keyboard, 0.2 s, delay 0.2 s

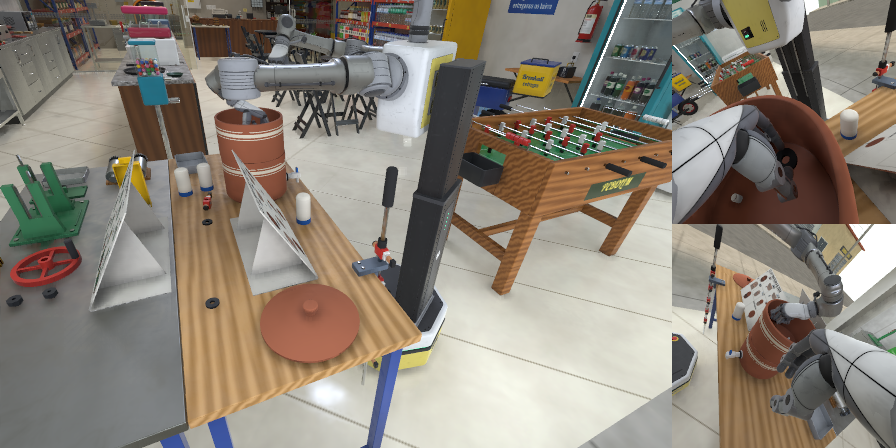R -229 292 1572, 0 100 0, -30 0 -95, 36, tips 14 25 134, 25 77 136, 6 77 136, -11 43 71. L -275 434 1231, 7 97 -21, -95 0 -30, 16, tips 16 -28 122, 18 -72 123, 7 -47 75, -11 -44 66. Base. Camera 1481, 2 54 84, 100 -4 0

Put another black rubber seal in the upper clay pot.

L> d3 r6 w9 e6 x15 thumb 0 0 1
